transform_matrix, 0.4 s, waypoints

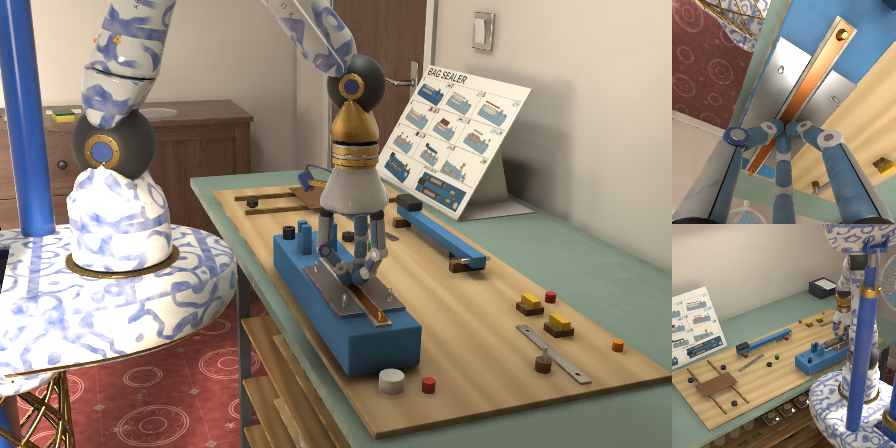R 347 -189 92, -1 -6 -100, 100 -4 -1, 2, tips 0 -9 147, 5 8 146, -7 4 144. Base. Camera 18 -1032 470, 32 89 -32, 94 -33 2
matrix: 0.036 0.999 -0.010 0.347 0.997 -0.037 -0.062 -0.189 -0.062 -0.007 -0.998 0.092; gripper: 0.002; thumb: 0.000 -0.009 0.147; index: 0.005 0.008 0.146; middle: -0.007 0.004 0.144
base: 0.000 0.000 0.000

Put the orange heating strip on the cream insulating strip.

matrix: 0.037 0.999 -0.009 0.346 0.997 -0.037 -0.062 -0.189 -0.062 -0.007 -0.998 0.092; gripper: 0.010; thumb: 0.000 -0.017 0.146; index: 0.013 0.009 0.146; middle: -0.015 0.009 0.146
